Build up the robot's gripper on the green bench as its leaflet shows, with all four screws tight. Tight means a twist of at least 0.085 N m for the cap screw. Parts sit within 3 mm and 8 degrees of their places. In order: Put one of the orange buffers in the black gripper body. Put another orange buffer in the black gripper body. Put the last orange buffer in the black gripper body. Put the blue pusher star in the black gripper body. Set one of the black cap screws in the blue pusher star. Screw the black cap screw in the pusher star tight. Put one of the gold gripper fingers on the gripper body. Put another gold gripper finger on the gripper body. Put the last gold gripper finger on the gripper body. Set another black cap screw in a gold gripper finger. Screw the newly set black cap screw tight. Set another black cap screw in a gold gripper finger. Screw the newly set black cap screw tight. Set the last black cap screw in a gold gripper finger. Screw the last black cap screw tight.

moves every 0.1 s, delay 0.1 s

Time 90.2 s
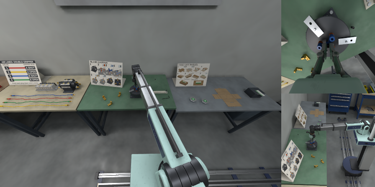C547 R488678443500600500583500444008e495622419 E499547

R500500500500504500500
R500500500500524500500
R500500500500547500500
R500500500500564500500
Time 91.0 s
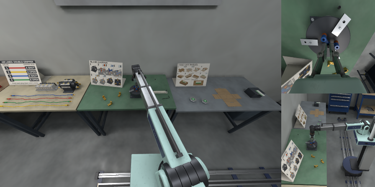C547 R487677442500600500499500400008e494620418 E499547

R501500500500572500500
R500500500500572500500
R500500500500572500500
R500500500500572500500
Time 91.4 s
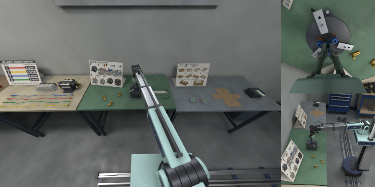C547 R487677442500600500423500436008e494620418 E499547

R500500500500572500500
R500500500500572500500
R500500500500572500500
R500500500500572500500
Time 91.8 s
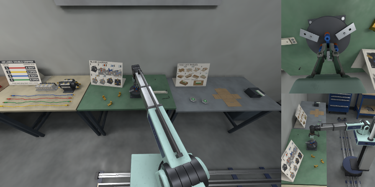C547 R488678443500600500403500525008e495622419 E499547

R500500500500572500500
R500500500500571500500
R500500500500571500500
R500500500500572500500
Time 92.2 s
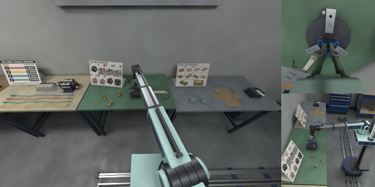C547 R488678443500600500446500584008e495622419 E499547

R500500500500568500500
R500500500500549500500
hold
hold
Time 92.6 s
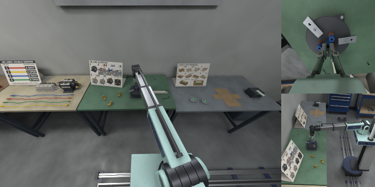C547 R488678443500600500515500599008e495622419 E499547

hold
hold
R500500500501501500510
R500500500501501500505
hold
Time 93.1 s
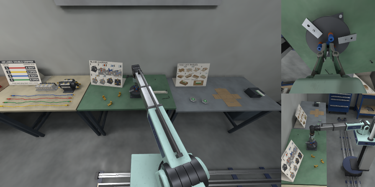C547 R488678443500600500518500598008e495622419 E499547

R500500500500500500500
hold
hold
R499491500
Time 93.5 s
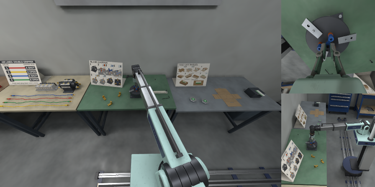C547 R488678443500600500518500598013e495622419 E499547

R495483499500498500500
R480480497500489500500
R463487494500476500523
R448499493500460500500
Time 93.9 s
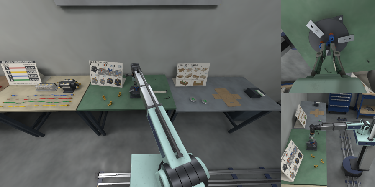C547 R482673442500600500507500600013e490617418 E499547

R442509492500448500500
R443516492500441500500
R445519492500438500500
R446521492500438500500
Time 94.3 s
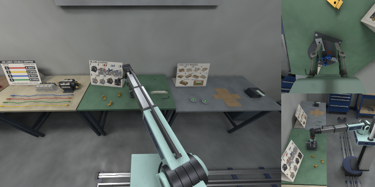C547 R464675439500600500454500589036e476618416 E499547

R445523492500439500500
R447524492500447500500
R452523493500457500500
R463522494499473500500
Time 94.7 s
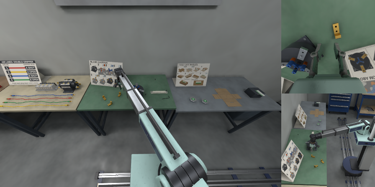C547 R446683436500600501408500539036e459625414 E499547

R474518496499486500500
R486512498
hold
hold
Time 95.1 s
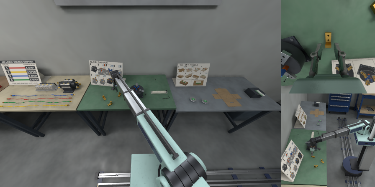C547 R437689435501600500402501521036e449630414 E499547

hold
R501507500500502501500
R501515500500503501500
R501522500500503500500
R500522500
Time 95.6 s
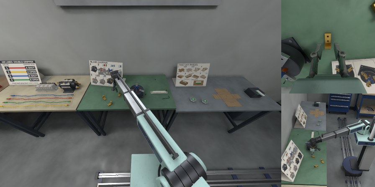C547 R438693435500600500402500522036e450636414 E499547

R500518500
R500514500
R500511500
R500509500
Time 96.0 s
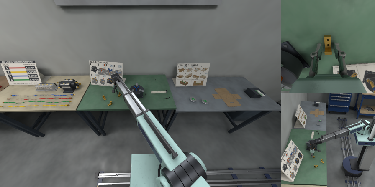C547 R438699435500600500403500523036e450640414 E499547

R500506500
hold
hold
hold
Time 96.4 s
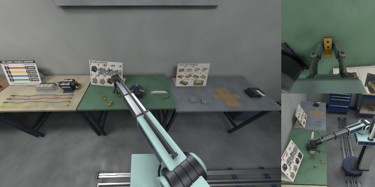C547 R437700435500600500403500524036e449641414 E499547

R500500500500500500479
hold
hold
hold
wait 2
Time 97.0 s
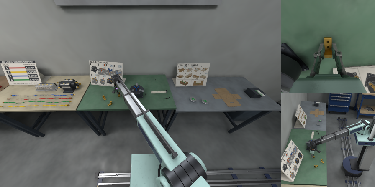C547 R438701435500600500403500523022e450642414 E499547

R500500500500500500491
hold
hold
R500492500
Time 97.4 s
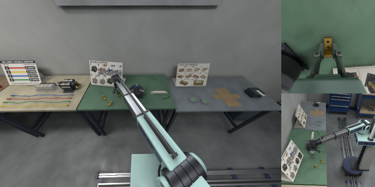C547 R438701435500600500403500523022e450642414 E499547

R501481500500501500500
R507466500500505500500
R517456499500512500500
R533453499500525500500
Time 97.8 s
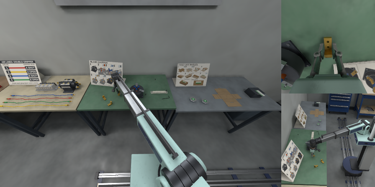C547 R438693435500600500404500527022e450636413 E499547

R548454499500536500500
R560461500500544500500
R565468500500545500500
R563479500500539500500
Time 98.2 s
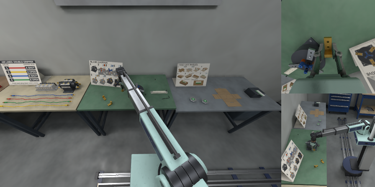C547 R458678435500600500427500569022e469622413 E499547

R556489499500529500500
R540501499500517499500
R523510500
R510510500
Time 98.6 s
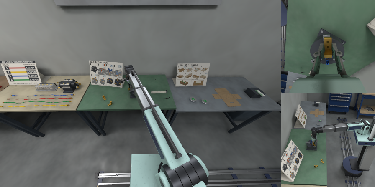C547 R473675434500600500449500586022e480618411 E499547

hold
R501501500
hold
hold
R500501500
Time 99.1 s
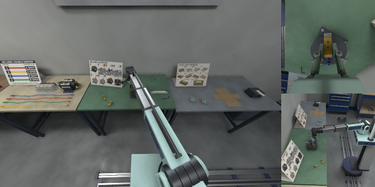C547 R475678435500600500448500586022e484622412 E499547

R500502500
R500503500
R500504500
R500504500
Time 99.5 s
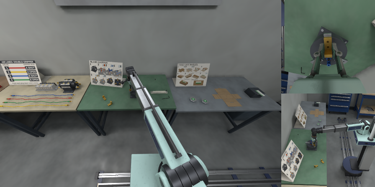C547 R474678435500600500449500586022e482621411 E499547

R500504500
R500505500
R500505500
R500504500
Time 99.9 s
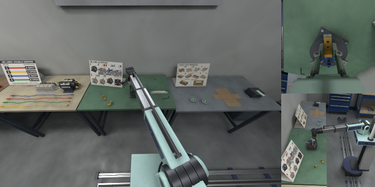C547 R474680435500600500449500586022e482623411 E499547

R500502500
hold
hold
R500501500500500500510
R500501500500500500508
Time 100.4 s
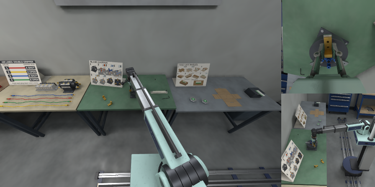C547 R475681435500600500448500585022e484625412 E499547

hold
hold
hold
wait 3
R500492500
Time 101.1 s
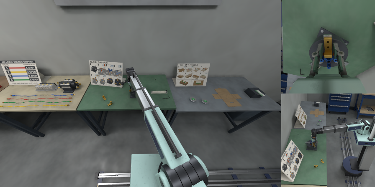C547 R475682435500600500448500585030e484625412 E499547

R499483499
R497470498
R491464494
R473472485500499500500
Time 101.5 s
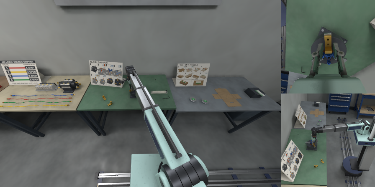C547 R474675435500600500448500585030e483621412 E499547

R454487474500497500506
R441505466500496500500
R436516463500496500500
R436523463500496500500
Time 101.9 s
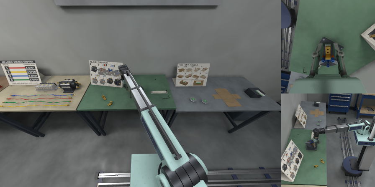C547 R459671426500600500445500584030e472615405 E499547

R436525463500495500500
R437525463500495501500
R438525463500495501500
R443525466500496501500
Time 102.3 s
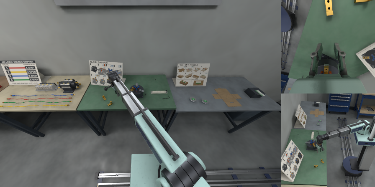C547 R437680413500600500441500581036e453622393 E499547

R449524471500497500500
R462522478
R474519485
R486512492
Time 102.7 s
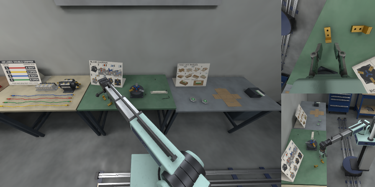C547 R420689402501600500438500578036e435631383 E499547

R494506497
hold
hold
hold
R501508499500496500500
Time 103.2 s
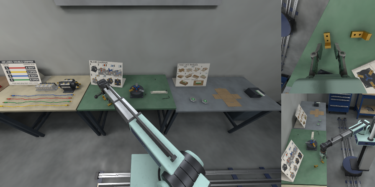C547 R418690402500600500438500579036e434632382 E499547

R501515499500493500500
R501522499
R501522500
R500518500500499501500
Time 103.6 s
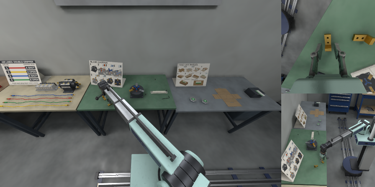C547 R417695402500600500435500576036e433636382 E499547

R500514500
R500511500
R500509500
R500506500
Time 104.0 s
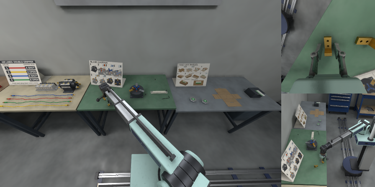C547 R418700401500600500433500574036e435641382 E499547

R500503500
hold
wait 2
R500500500500500500479
hold
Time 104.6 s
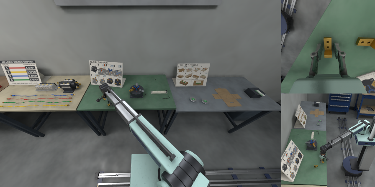C547 R418702401499600500433499574036e435642382 E499547

hold
hold
hold
hold
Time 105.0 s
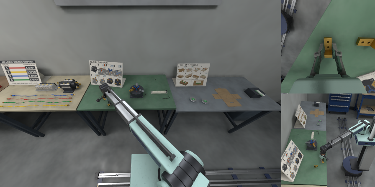C547 R418702401500600500433500574022e435642382 E499547

R500500500500500500491
hold
hold
R501491500
R503481501500499500500
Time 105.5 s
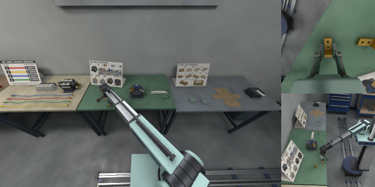C547 R418702401500600500433500574022e435642382 E499547

R515469506500494500500
R530463512500488500500
R547463519500478500500
R558466523500469500500
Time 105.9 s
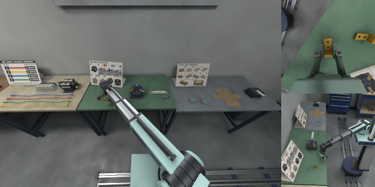C547 R423693403500600500429500570022e439635384 E499547

R565469526500461499500
R567472528500456499500
R568473528500451499500
R568474528500448500500
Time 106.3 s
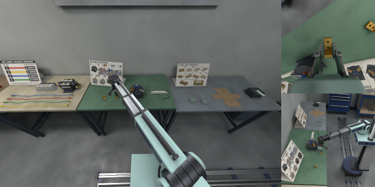C547 R445679413500600500405500530022e461622392 E499547

R568473527501447500500
R568473527501447499500
R567473527501448499500
R568475528500450499500
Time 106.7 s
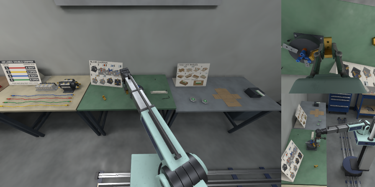C547 R466671421499600500403499475022e476616398 E499547

R568483528500453499500
R567493527500458499500
R555513522500466499500
R539529516500475500500
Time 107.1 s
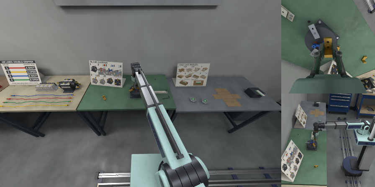C547 R490665430500600500432500427022e497610406 E499547

R521535509500485500500
R509530504
R503518501
hold
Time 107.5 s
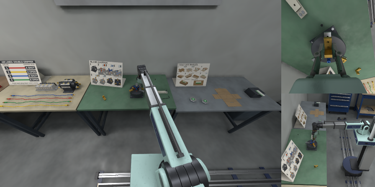C547 R500675435500600500451499413022e506619410 E499547

hold
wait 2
R499501499
R499503499
R499504499
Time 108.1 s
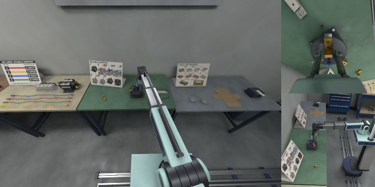C547 R500677435500600500451500413022e506621410 E499547

R499504499
R500504499
R500504500
R500506500
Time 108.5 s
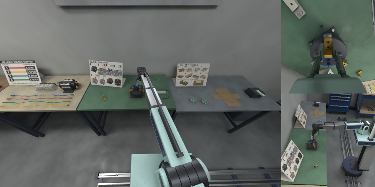C547 R500678434500600500451500413022e506622410 E499547

R499506500
hold
hold
R500501500500500500510
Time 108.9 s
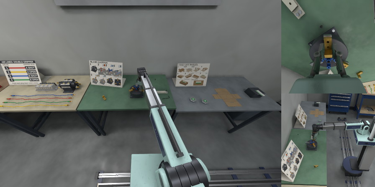C547 R500680435500600500451500413022e505623410 E499547

R500501500500500500508
hold
hold
hold
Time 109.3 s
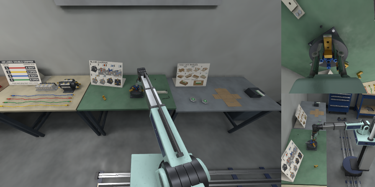C547 R501682435500600500452500412030e507625411 E499547

hold
R500492500
R500483500
R498469499
R493461498500502500500
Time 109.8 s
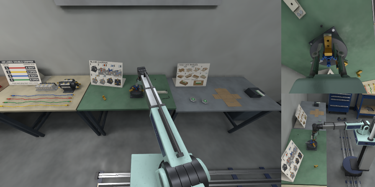C547 R500677434500600500451500413030e505622410 E499547

R473463496500510500500
R452472494500519500533
R434489491500529500500
R427503490500536500500
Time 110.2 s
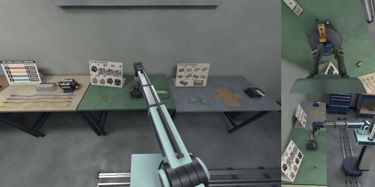C547 R487666434500600500437500423035e495612410 E499547

R426514489500541500500
R425518490500545500500
R425519490500548501500
R425519490500550501500
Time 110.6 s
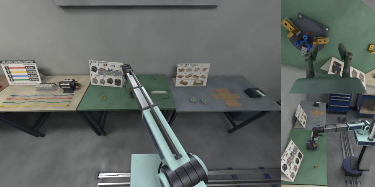C547 R464669430501600500409501459063e476613407 E499547

R425519490500551501500
R425519490500551501500
R425518490500550501500
R426519490500548501500
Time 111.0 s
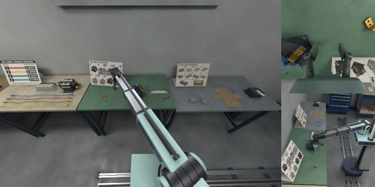C547 R436678426500600500403500524063e449622405 E499547

R426519490500544500500
R427519490500540500500
R432519490500533501500
R440520492500526501500
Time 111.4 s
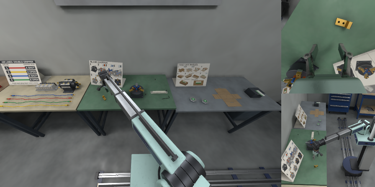C547 R413684423501600500423501564063e431626403 E499547

R455519494500516501500
R469516496
R484510498
R493505498
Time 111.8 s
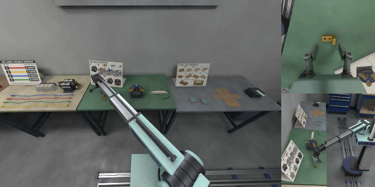C547 R398691421500600500436500577063e414633402 E499547

hold
hold
hold
R501508500500502500500
R501515500500504500500
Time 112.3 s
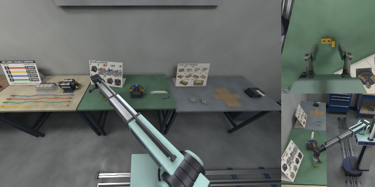C547 R397691421500600500436500577063e414633402 E499547

R501522500
R500521501
R500518500
R500514500
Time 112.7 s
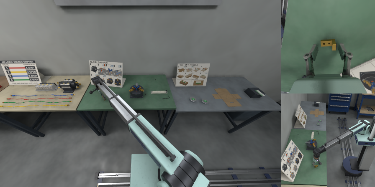C547 R396696421500600500440500580063e412637402 E499547

R500512500
R500509500
R500506500
hold
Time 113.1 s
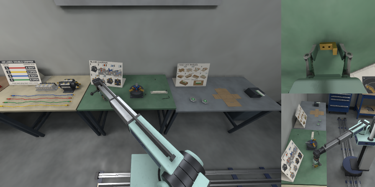C547 R397702421500600500439500579063e414643402 E499547

hold
hold
R499500500500500500481
hold
hold
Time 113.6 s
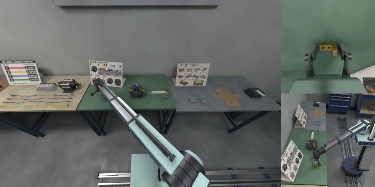C547 R397702421500600500439500579061e414643402 E499547

hold
hold
R500500500500500500492
hold
